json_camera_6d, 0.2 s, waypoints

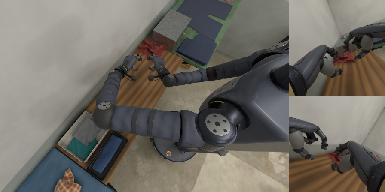R 36 -216 857, -43 -16 89, -3 -98 -19, 39, tips 15 20 124, 24 74 126, 7 74 126, -10 40 66, -22 39 60. L -38 -211 850, 42 -6 91, -26 95 18, 40, tips 15 -19 124, 24 -74 125, 6 -74 125, -10 -40 66, -22 -39 60. Base. Camera 876, 7 -38 -92
{"right": {"position": [0.036, -0.216, 0.857], "rotation": [-0.903, 0.109, -0.416, -0.029, -0.981, -0.194], "gripper": 0.039, "thumb": [0.015, 0.020, 0.124], "index": [0.024, 0.074, 0.126], "middle": [0.007, 0.074, 0.126], "ring": [-0.010, 0.040, 0.066], "little": [-0.022, 0.039, 0.060]}, "left": {"position": [-0.038, -0.211, 0.850], "rotation": [0.873, 0.309, -0.378, -0.257, 0.949, 0.184], "gripper": 0.040, "thumb": [0.015, -0.019, 0.124], "index": [0.024, -0.074, 0.125], "middle": [0.006, -0.074, 0.125], "ring": [-0.010, -0.040, 0.066], "little": [-0.022, -0.039, 0.060]}, "base": [0.000, 0.000, 0.000]}

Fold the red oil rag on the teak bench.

{"right": {"position": [0.036, -0.215, 0.857], "rotation": [-0.903, 0.109, -0.416, -0.029, -0.980, -0.194], "gripper": 0.040, "thumb": [0.015, 0.021, 0.124], "index": [0.024, 0.073, 0.126], "middle": [0.007, 0.072, 0.126], "ring": [-0.010, 0.040, 0.066], "little": [-0.021, 0.039, 0.060]}, "left": {"position": [-0.038, -0.211, 0.851], "rotation": [0.873, 0.309, -0.378, -0.256, 0.949, 0.185], "gripper": 0.040, "thumb": [0.015, -0.019, 0.124], "index": [0.024, -0.074, 0.125], "middle": [0.006, -0.074, 0.125], "ring": [-0.010, -0.040, 0.066], "little": [-0.021, -0.039, 0.059]}, "base": [0.001, 0.000, -0.076]}
